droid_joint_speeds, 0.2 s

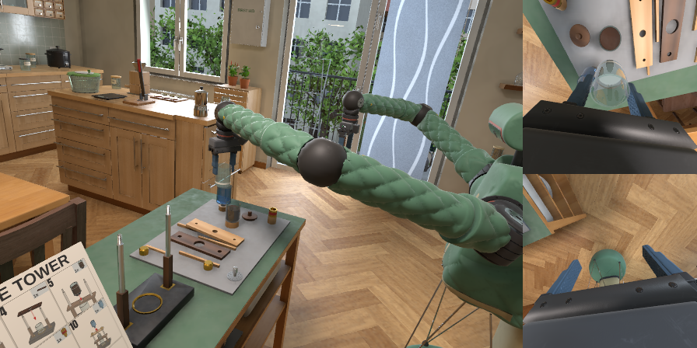R joints 115 49 -94 115 -69 97 -113, 658 -187 261, 0 0 -100, 0 -100 0, 110. L joints 114 37 -111 71 110 -90 9, 948 307 211, 0 0 -100, 38 92 0, 59. Torso joints 451. Base. Camera 244 1307 660, 45 -82 -35, -86 -51 10

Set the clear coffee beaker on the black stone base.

[0.00, 0.00, 0.00, 0.01, -0.01, -0.01, 0.00, 0.00, 0.17, 0.22, 0.03, 0.15, 0.00, -0.17, -0.05, 0.57, 0.006, 0.000, 0.000, 0.00]
